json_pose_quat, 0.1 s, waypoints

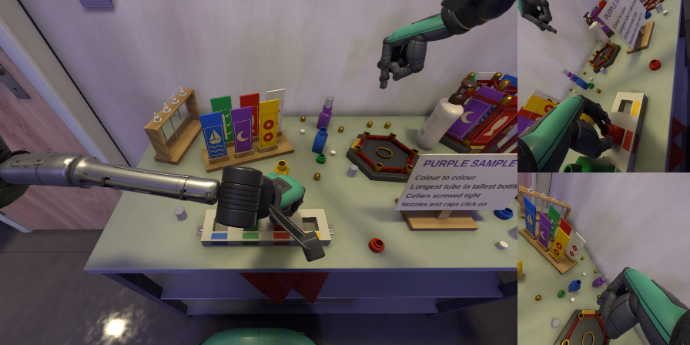R 602 -284 1063, 0 0 -100, 87 49 0, 0, tips 21 44 80, 17 48 125, 6 43 74, -10 40 66, -22 39 60. L 378 -53 878, 8 2 -100, -75 66 -5, 18, tips 15 -28 125, 24 -61 125, 6 -61 126, -10 -43 56, -22 -42 51. Base. Head 0 40. Camera 145 0 1279, 66 0 -75, 0 -100 0
{"right": {"position": [0.602, -0.284, 1.063], "rotation": [0.001, -0.504, -0.864, 0.000], "gripper": 0.000, "thumb": [0.021, 0.044, 0.080], "index": [0.017, 0.048, 0.125], "middle": [0.006, 0.043, 0.074], "ring": [-0.010, 0.040, 0.066], "little": [-0.022, 0.039, 0.060]}, "left": {"position": [0.378, -0.053, 0.878], "rotation": [0.043, -0.410, 0.911, -0.009], "gripper": 0.018, "thumb": [0.015, -0.028, 0.125], "index": [0.024, -0.061, 0.125], "middle": [0.006, -0.061, 0.126], "ring": [-0.010, -0.043, 0.056], "little": [-0.022, -0.042, 0.051]}, "base": [0.000, 0.000, 0.000], "head": [0.000, 0.705]}

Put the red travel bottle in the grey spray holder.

{"right": {"position": [0.601, -0.283, 1.063], "rotation": [0.000, -0.500, -0.866, 0.005]}, "left": {"position": [0.378, -0.053, 0.879], "rotation": [0.042, -0.414, 0.909, -0.011], "gripper": 0.019, "thumb": [0.015, -0.027, 0.125], "index": [0.024, -0.062, 0.125], "middle": [0.006, -0.062, 0.126]}, "head": [-0.008, 0.700]}
